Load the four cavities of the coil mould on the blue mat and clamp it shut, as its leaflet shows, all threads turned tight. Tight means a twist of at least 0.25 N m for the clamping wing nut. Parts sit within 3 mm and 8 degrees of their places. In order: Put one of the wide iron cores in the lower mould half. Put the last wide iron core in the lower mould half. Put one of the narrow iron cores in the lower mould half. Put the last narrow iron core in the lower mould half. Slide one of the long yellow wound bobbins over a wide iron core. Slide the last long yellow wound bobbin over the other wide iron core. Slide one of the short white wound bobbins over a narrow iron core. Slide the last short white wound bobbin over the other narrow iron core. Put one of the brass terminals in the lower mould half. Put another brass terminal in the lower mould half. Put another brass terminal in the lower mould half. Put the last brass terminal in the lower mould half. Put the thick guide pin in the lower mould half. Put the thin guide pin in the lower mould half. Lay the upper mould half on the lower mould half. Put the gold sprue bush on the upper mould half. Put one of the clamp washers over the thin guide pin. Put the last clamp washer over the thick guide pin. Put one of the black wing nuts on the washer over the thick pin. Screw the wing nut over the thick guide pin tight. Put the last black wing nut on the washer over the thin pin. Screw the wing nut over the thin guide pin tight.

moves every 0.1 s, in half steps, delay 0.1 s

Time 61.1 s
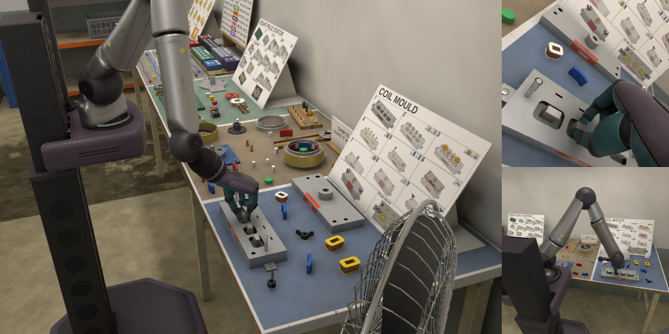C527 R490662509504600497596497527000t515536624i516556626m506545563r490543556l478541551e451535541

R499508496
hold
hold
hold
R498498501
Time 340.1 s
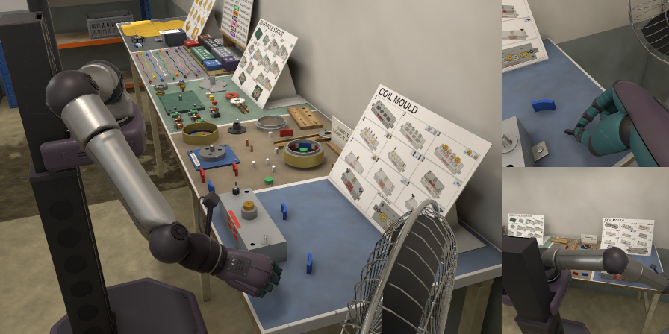C527 R505664454537575554587492452000t516539623i517553624m507545563r490543556l478542551e411577486

hold
hold
Rt503512496i502489495
R499502503t503510496i502491496
R499504503t503509497i502492497
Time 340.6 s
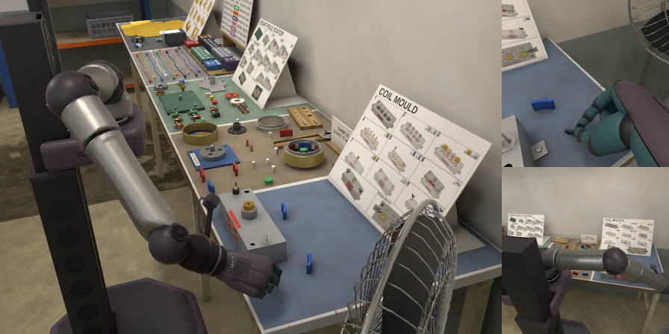C527 R505664453537575554587492452000t516539623i517553624m507545563r490543556l478542551e411577486

R499510503t503508497i501493497
R501512502t502507498
R500512500t502506498i500494497
R501510502i501494498
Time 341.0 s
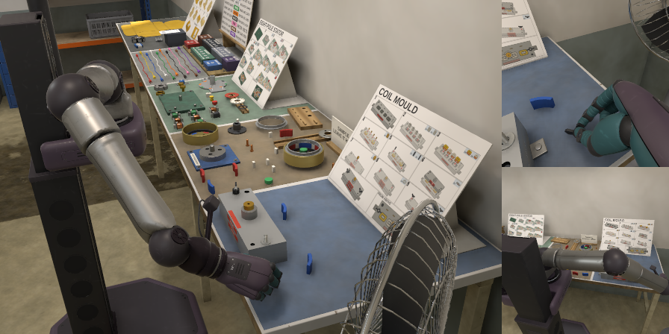C527 R505666454537575554587492452000t516539623i517553624m507545563r490543556l478542551e411578486

R498508501
R497508499t502506498
R496506495
R495506491
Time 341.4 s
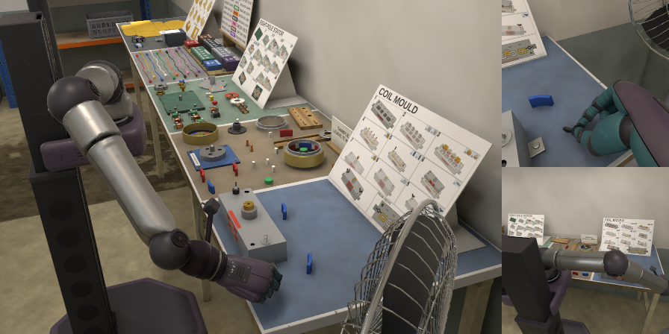C527 R505667453537575554587492452000t516539623i517554624m507545563r490543556l478542551e411579486

R495506491t501505499
R495508491
R495508493
R495508493
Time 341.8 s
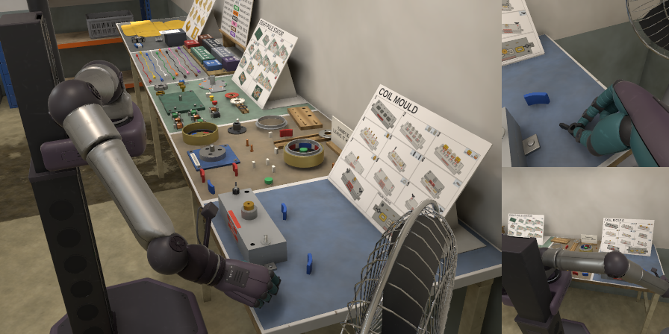C527 R504669451537575554587492452000t517538624i517553624m507545563r490543556l478542551e411581485

R498506494
R499504496
Rt500507498
hold
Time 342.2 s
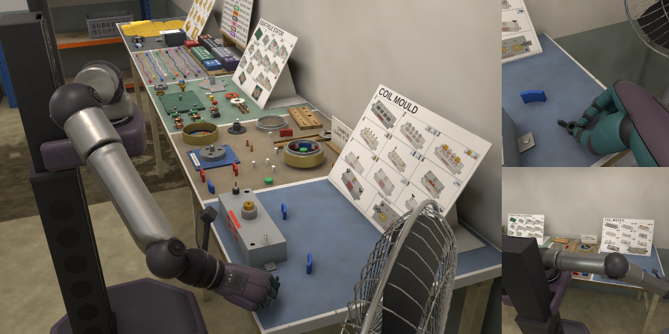C527 R504670450537575554587492452000t517538624i517553624m507545563r490543556l478542551e411582485

hold
Rt500504499i501497499
Rt500501500i500499500
Rt500498500i500502500
Rt500496500i499504500
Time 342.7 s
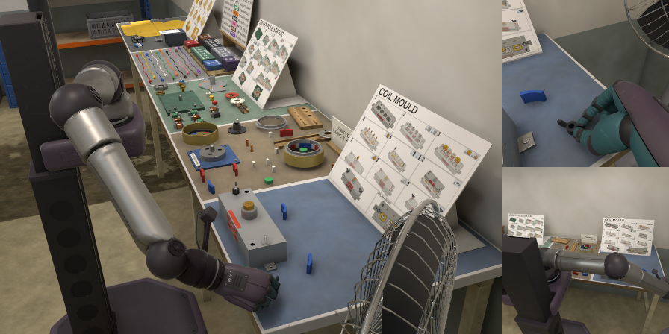C527 R504670450537575554587492452000t517538624i517554625m507545563r490543556l478542551e412582485

Rt500491500i499508500m500500502r500499501l500499501
Rt499491500i499510501m500499505r500497503l500500503
Ri499508501m500499504r500498506l500499504
Rt499497500m500499507r500499504l501498506
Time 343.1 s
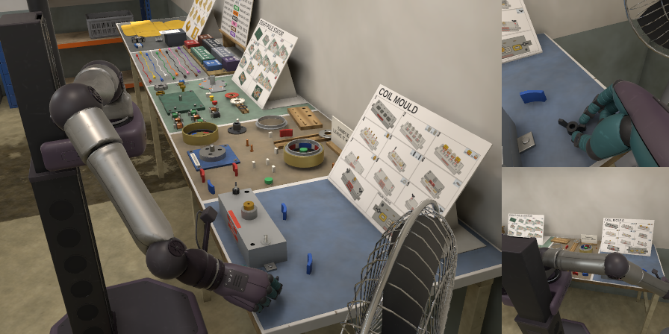C527 R504670450537575554587492452009t516529624i516563625m507544566r490540558l478542553e412582485

Rt499499500r500500503
Rt499499500m500500505r500500502l500500502
Rr500500502l500500502
Rm499500502r500500502
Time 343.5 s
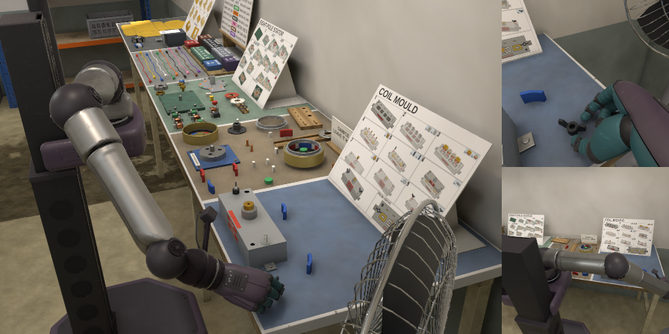C527 R504670450537575554587492452012t515527624i515566625m507543573r490540563l478540558e412582485

R499498503i500501500r500500502l501499502
R499492503r500500502
R499486503499500503500r500500502
R501480504493500505500
R503478508485500512500
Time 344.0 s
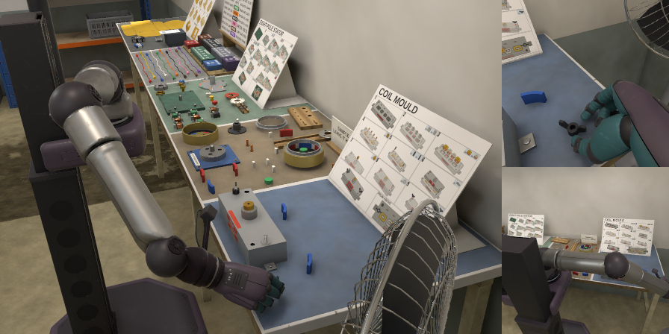C527 R504669450537576554587492452013t515527624i516567625m506543574r490540566l479539560e411582485

R506476513471500519500
R508476518457500528500
R510478524445500536500
R511480526440500540500i499500500
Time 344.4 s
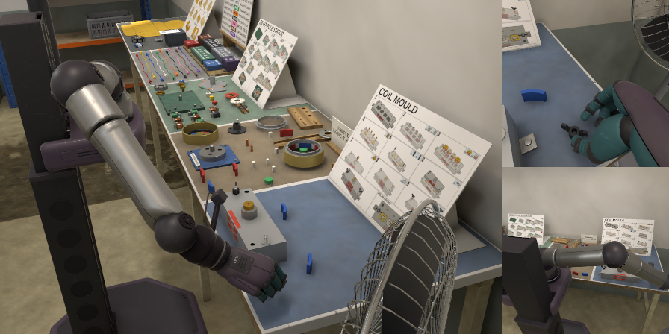C527 R505665452525589537588495453013t515527624i516567625m506543574r490540566l479539560e415567490

R511480526438500541500
R510482522445500536500
R506484517457500528500
R504488511471500519500
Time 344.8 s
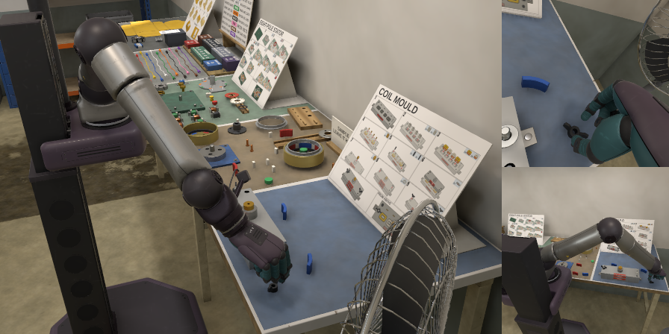C527 R506664454507599510589499454013t515527624i515567625m506543574r490540566l479539560e425554499

hold
hold
R498498501497500503500
hold
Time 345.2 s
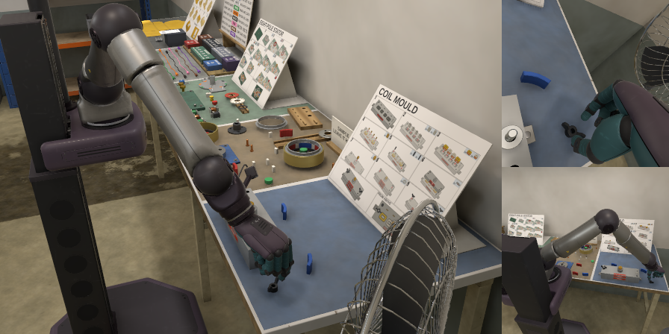C527 R506663455500600500589500454013t515527624i515567625m506543574r490540566l479539560e432549505

hold
hold
R499502503492500503500
R499506504484500508500
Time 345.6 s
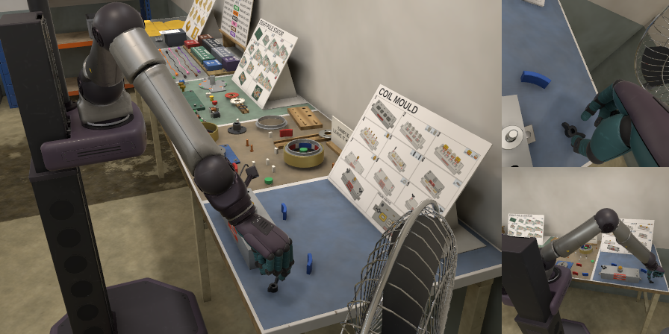C527 R506663455500600500589500454013t515527624i515567625m506543574r490540566l479539560e433549506

R502512506473500514500
R504518505467500516500
R502526506475500513500
R501532502484500508500
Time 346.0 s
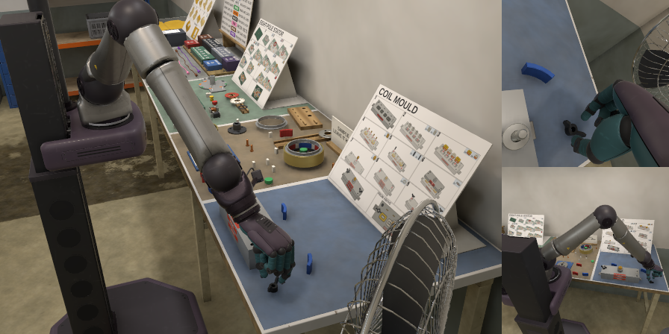C527 R506665455493599486589500454013t515527624i515567625m506543574r490540566l479539560e439548511

R498532501
R498528501
hold
R499506503
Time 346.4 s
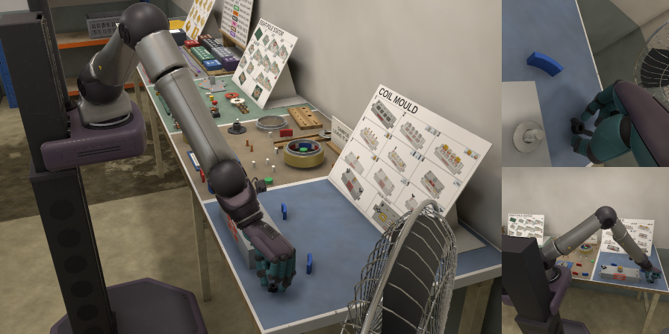C527 R506670455490598482589500454013t515527624i515567625m506543574r490540566l479539560e444551512

hold
hold
Rt500505500i501495500
hold
Ri501494500
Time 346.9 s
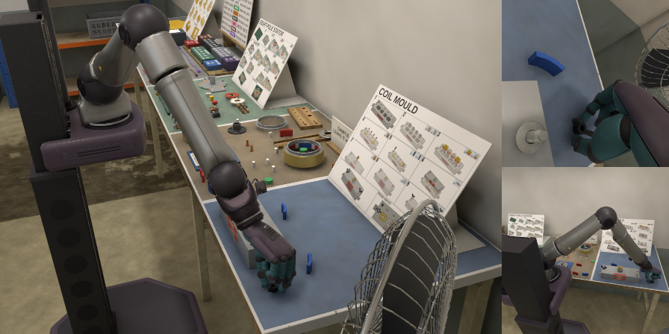C527 R506670455490598481589500454010t515529624i515566626m506543574r490540566l479539560e444551512

Rt500504500i501494500
Ri500493500
Rt499500500i500497499
Rt500506498i501491497m500500499r500500499l500500499
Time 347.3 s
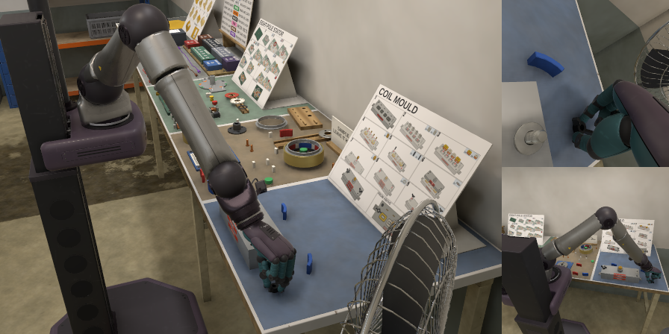C527 R506670455491598481589500454006t515532625i515562627m506543574r490540566l479539560e444551512

Rt501513495i502486494m500500497r500500497l500500497
Rt502518494i503483494l501500497
Rm500500497r500500497
R496496501m500500497r500500497l501501497
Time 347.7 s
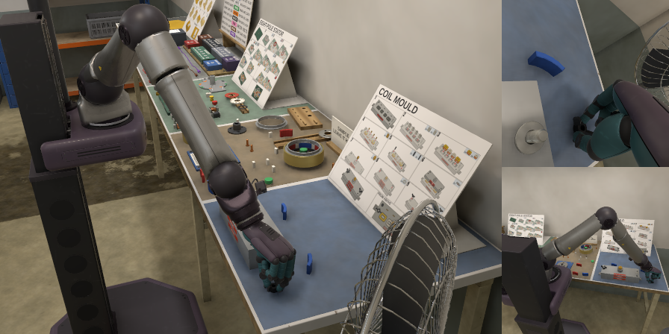C527 R506670454490598481589500454004t515533624i516560625m506543571r490540563l479539557e444551512

R496488501m500500497
R497468503m500500497r500500497l500500498
R498444501t501511497i501488496m500500497r500501497l500500498
R499422504500496500500t501507498i501493498m500500497l500500498
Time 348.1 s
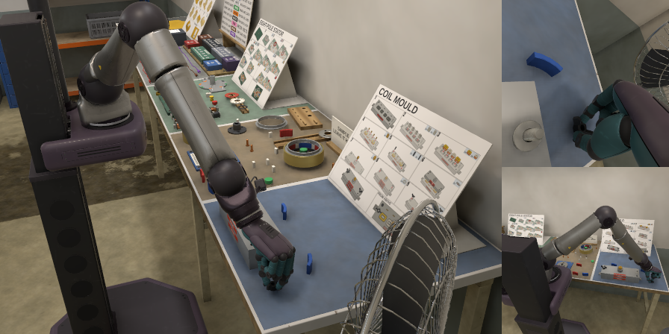C527 R506667455490598481589500454004t515533624i516560626m506544567r490540560l479540554e443548514

R497408510500492500500m500500497r500501498l500501498
R495410521502480499500r500501498
R490426537501464497500m500501498l500501499
R484450558501444497500
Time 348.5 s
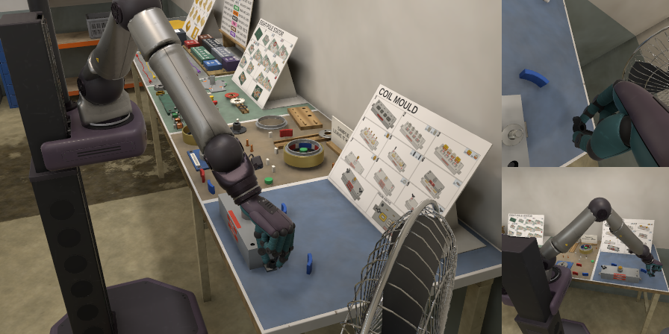C527 R506653458492598481593500463005t516533624i516561626m506544564r490541557l478541552e437540517

R482470576501426497500t501509498i501490497r499501499l500501499
R481482585501416496500t501511497i501489496
R483490584500414494500t501513496i501487495m500500499r500502499e390526432
R483496574500426494500t501514495i502486495e416530447
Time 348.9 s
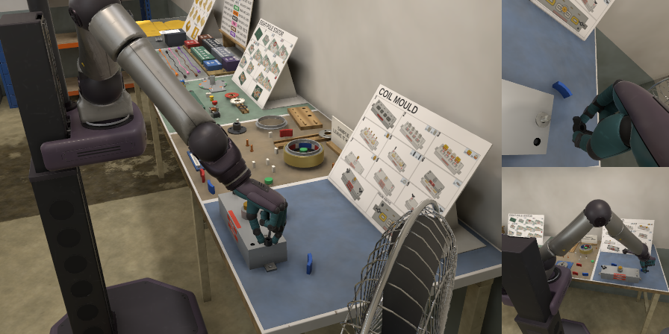C527 R504650468500598480600499498005t516533624i516560625m506545564r490542556l478542551e422539510

R489502559501440496500t501516495i502484495
R491508541501460497500t501516494i503484494
R496510525t501516495i503483494
R498508511499490498500t501513496i503486495
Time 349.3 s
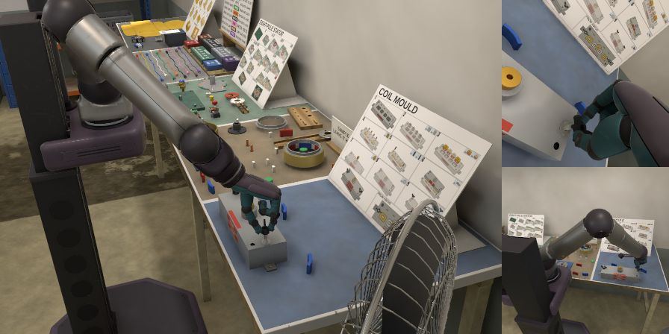C527 R502650477509598481595497530004t516534624i516560626m506545563r490543556l478542551e411543503

R498506505t500508498i501491497
R499502503500498500500t500506498i501493498
hold
hold
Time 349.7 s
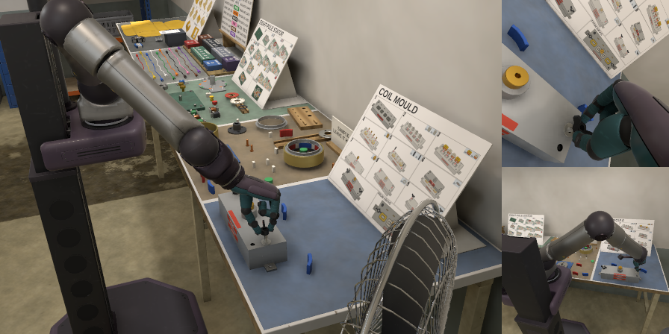C527 R502651478510598481594497533005t516533624i516560626m506545563r490543556l478542551e410544501

Rm500500501r499500501
hold
R500500500499500498500
R499502498501500496500
R499504498
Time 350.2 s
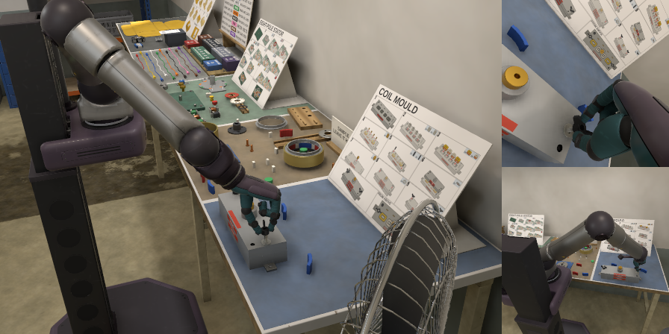C527 R502651478510598481594496533005t516533624i516561626m506545564r489543557l478542551e409545501

R500506500501500496500
R500508500
R499512503
R498514501
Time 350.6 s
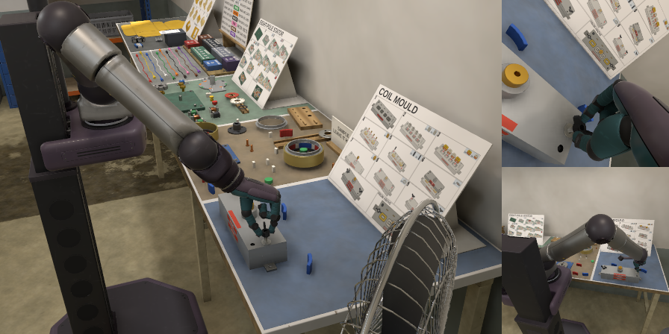C527 R503653478512598482594495533005t516533624i516561626m506545564r489543557l478542551e408546500

R498514501
R498510501
R499508503
hold
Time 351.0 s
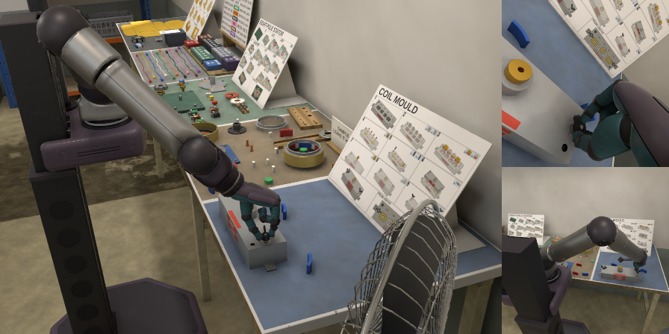C527 R502655478512598482594495533005t516533624i516561626m506545564r489543557l478542551e408548498

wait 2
Rt500505499i501494498
Rt500502500i500498500
R500500500t500499500i500501500
Rt500497500i500503500
Rt500495500i500505500
Rt500484500i499516499m500501503r500498503l501498502
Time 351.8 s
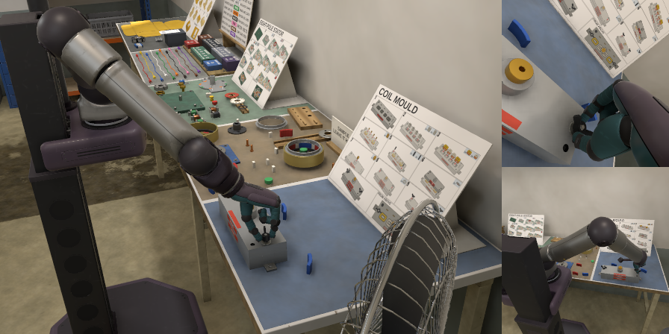C527 R503655478512598482594495533008t516531624i516563626m506545564r489543557l478542551e408549498

Rt500488500i499513499m500499507r500499503l500499503
R499498503m500500506r500498506l501498506
Ri500502500m500500505
Rm500499504r500500503l500500503
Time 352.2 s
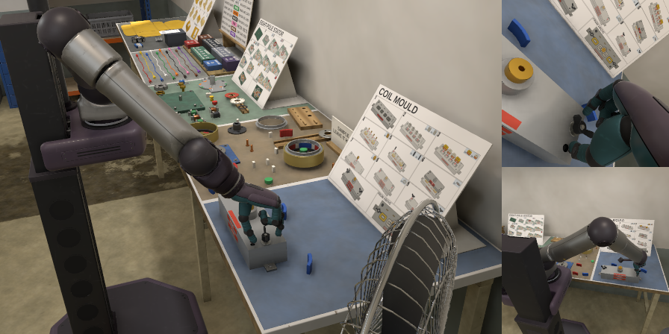C527 R503655478512598482594495533027t515518624i515576625m506544570r490542560l478540555e408549498

R498498501501500502500r500500502l500500502
R496496499511500507500m500499502r500500502l500500502
R492492496520500514500m500500501
R491490493527500518500
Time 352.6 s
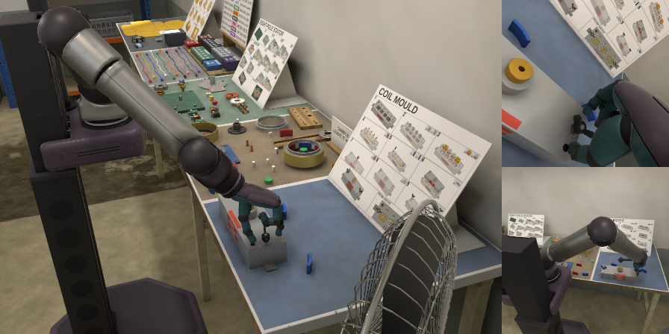C527 R502655478511598483594495533027t515518624i515577625m506543573r490541564l478539559e409548498

R490488491530500519500r500499501
R492492490522500514500
R497494491
R499498485
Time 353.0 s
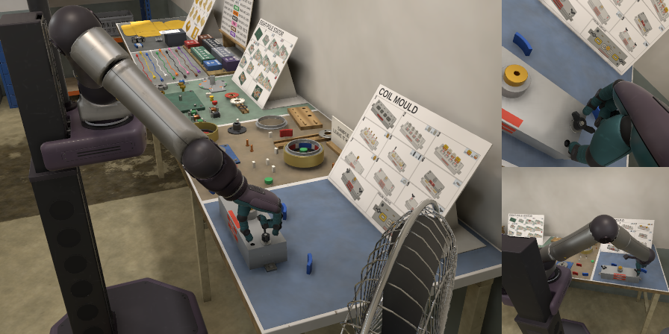C527 R501654477501600499595499532027t515518624i515577625m506543574r490540566l478539559e414549499

R498498482501500502500
R491498474
R482498472
R469498477
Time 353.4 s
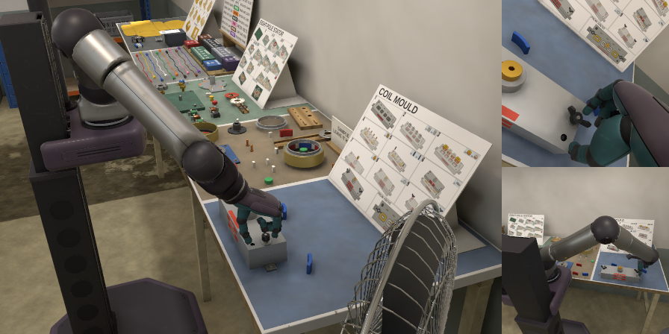C527 R500654473500600500595500533027t515518624i515577625m506543574r490540566l478539559e414550498

R459500487
R454500503
R455500518i500496500
R468500535i500494500
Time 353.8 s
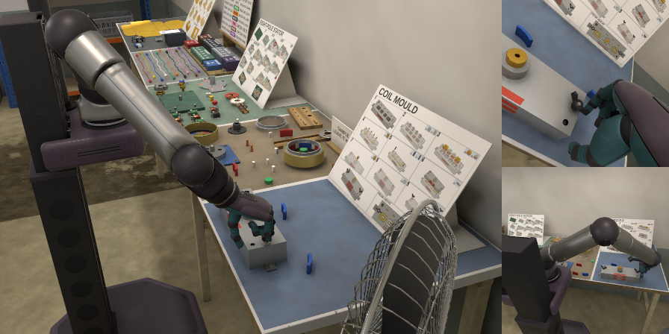C527 R495654471500600500595500532029t515518624i515581625m506543574r490540566l478539559e411550498

R482500546i501493500
R503500550i502493500
R520500546
R536500532i502497500
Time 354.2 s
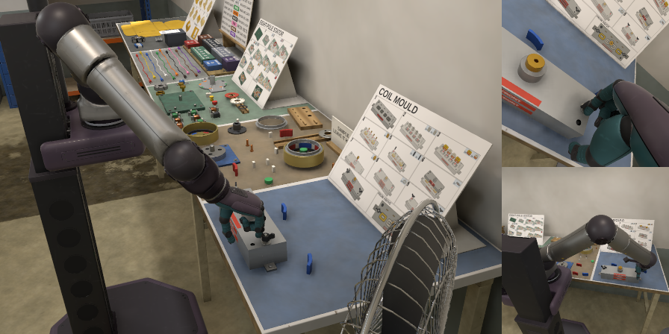C527 R492654476500600499595500532027t515518624i514576625m506543574r490540566l478539559e408546499

R545502514i502500500
R546502492i501504500
R538502474i500506501
R520500461i499509501
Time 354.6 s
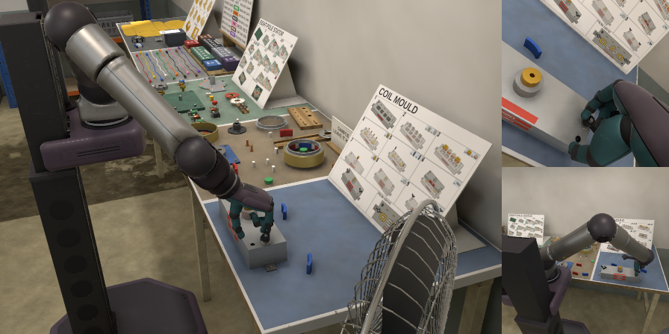C527 R498654479500600500595500533023t515518624i517568624m506543574r490540566l478539559e414548499

R501500453i498508501
R481500458i498506500
R465500468i498503500
R456500488i499499500
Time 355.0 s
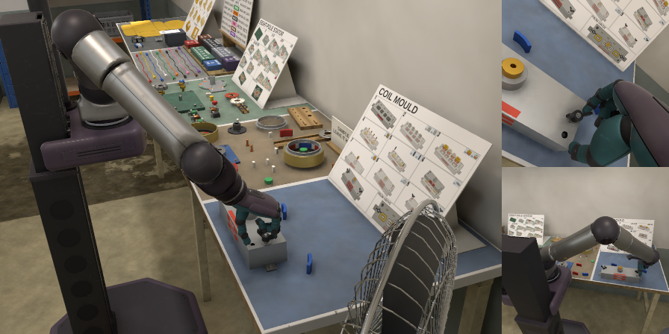C527 R499654473500600500594500533029t515518624i516580626m506543574r490540566l478539559e414550498

R453500506i499496500
R460498525i500493500
R471500540i501491500
R492500549i502490500
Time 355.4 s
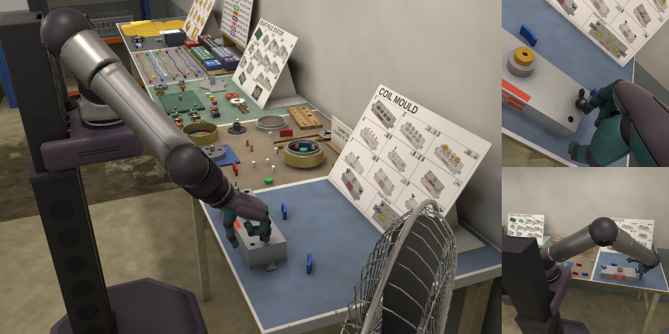C527 R492654472500600499595500532031t515518624i513583625m506543574r490540566l478539559e408548498

R509500556i503491499
R529500541
R541502526i502498500
R546502503i501503501
